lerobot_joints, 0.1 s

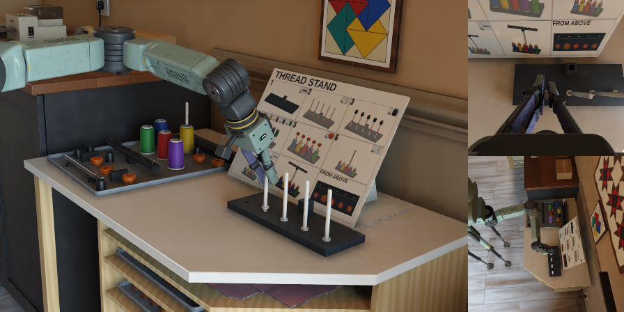R joints -13 92 93 107 119 87 90, 715 -325 98, 50 -3 -87, -9 -100 -2, 6. Torso joints 604. Base. Camera -231 -1182 538, 67 68 -30, 72 -69 2
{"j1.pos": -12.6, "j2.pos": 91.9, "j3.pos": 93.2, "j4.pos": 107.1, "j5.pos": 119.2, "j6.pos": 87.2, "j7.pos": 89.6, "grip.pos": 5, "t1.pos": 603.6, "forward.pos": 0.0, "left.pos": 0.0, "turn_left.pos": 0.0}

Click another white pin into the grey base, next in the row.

{"j1.pos": -12.6, "j2.pos": 91.7, "j3.pos": 93.4, "j4.pos": 107.0, "j5.pos": 119.3, "j6.pos": 87.0, "j7.pos": 89.6, "grip.pos": 0, "t1.pos": 603.4, "forward.pos": 0.1, "left.pos": 0.0, "turn_left.pos": 0.0}
